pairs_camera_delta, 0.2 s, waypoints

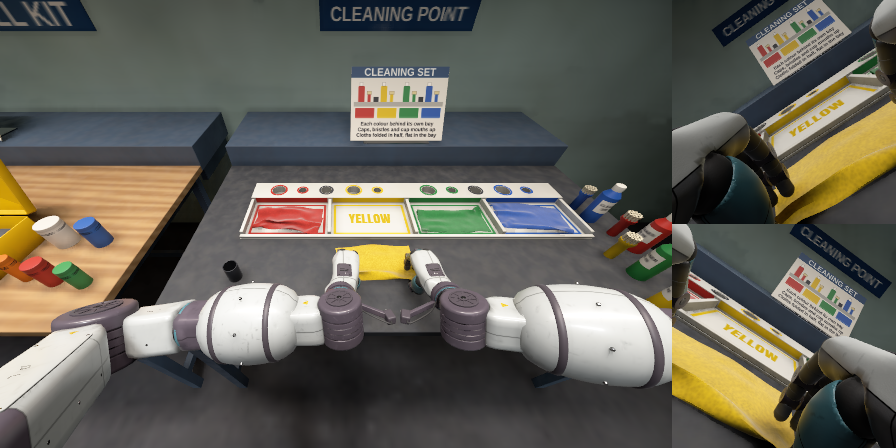R 218 146 695, 1 36 93, 1 -93 36, 31, tips 21 28 154, 30 80 154, 6 80 154. L 31 147 693, 0 36 93, 0 93 -36, 33, tips 21 -27 155, 30 -80 155, 6 -80 154. Base. Head 0 46. Camera 633, 0 -70 -72

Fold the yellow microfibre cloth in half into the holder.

R: position x=+0 y=-1 z=-14 rotation rx=-7.0 ry=+0.0 rz=+0.0 grip=+4 thumb thumb_x=+0 thumb_y=-4 thumb_z=+0 index index_x=+0 index_y=+1 index_z=+0 middle middle_x=+0 middle_y=+1 middle_z=+0 | L: position x=+0 y=-1 z=-13 rotation rx=-7.0 ry=+0.0 rz=+0.0 grip=+3 thumb thumb_x=+0 thumb_y=+1 thumb_z=+0 index index_x=+0 index_y=-1 index_z=+0 middle middle_x=+0 middle_y=-1 middle_z=+0 | base forward=+0 left=+0 turn_left=+0.0 | head pan=+0.1 tilt=+0.0
